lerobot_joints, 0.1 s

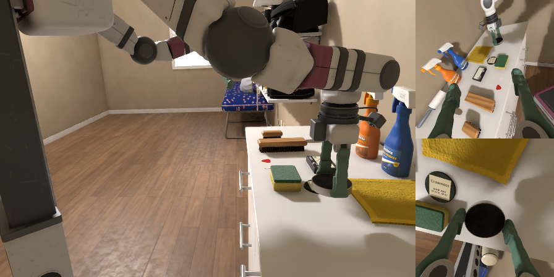R joints 8 48 67 -130 82 -152, 368 -446 80, 1 3 -100, -69 -73 -3, 73. L joints 47 -3 62 64 -90 99, 528 -62 244, -9 -88 -46, -97 19 -16, 100. Torso joints 937. Camera -143 -698 329, 60 75 -29, 77 -63 -4
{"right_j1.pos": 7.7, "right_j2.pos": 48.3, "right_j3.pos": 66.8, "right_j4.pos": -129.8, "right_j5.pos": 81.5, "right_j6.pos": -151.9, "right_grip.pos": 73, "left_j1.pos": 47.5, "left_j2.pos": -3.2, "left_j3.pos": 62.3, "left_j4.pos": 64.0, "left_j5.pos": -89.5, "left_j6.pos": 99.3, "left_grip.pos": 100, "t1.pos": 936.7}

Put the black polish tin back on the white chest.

{"right_j1.pos": 9.2, "right_j2.pos": 44.9, "right_j3.pos": 59.3, "right_j4.pos": -133.7, "right_j5.pos": 77.1, "right_j6.pos": -154.4, "right_grip.pos": 69, "left_j1.pos": 47.4, "left_j2.pos": -3.2, "left_j3.pos": 62.4, "left_j4.pos": 64.1, "left_j5.pos": -89.6, "left_j6.pos": 99.3, "left_grip.pos": 100, "t1.pos": 936.8}
